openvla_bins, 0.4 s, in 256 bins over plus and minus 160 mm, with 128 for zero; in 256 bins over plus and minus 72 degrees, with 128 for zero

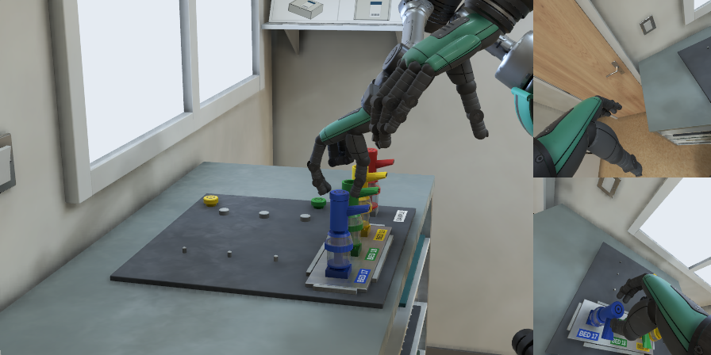R 116 15 1325, 1 96 28, -89 -12 44, 37, tips 15 21 124, 24 72 126, 6 72 126, -10 41 62, -22 40 56. L 187 -52 948, 2 96 28, 99 -5 10, 96, tips 15 12 123, 21 -106 124, 4 -106 125, -13 -107 122, -28 -104 102. Base. Camera 553, -2 -96 -28

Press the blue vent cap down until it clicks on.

130 123 126 128 128 128 48 128 130 128 128 125 128 128 124 128 128 128 128 128 128 128 128 128 128 128 128 128 255 128 128 128 128 128 128 128 128 128 128 128 128 128 128 128 128 128 128
